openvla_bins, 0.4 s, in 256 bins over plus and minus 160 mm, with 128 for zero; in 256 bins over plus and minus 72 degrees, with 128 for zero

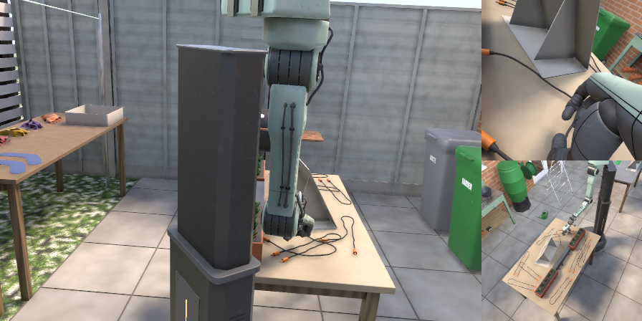R 211 314 1612, -20 88 44, 72 -17 68, 13, tips 22 33 129, 23 79 130, 8 53 89, -13 48 79. Base. Camera 803, 5 -95 -30

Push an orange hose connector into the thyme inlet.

103 125 141 135 105 129 50 128 124 128 127 133 128 128 128 128 128 128 128 128 128 128
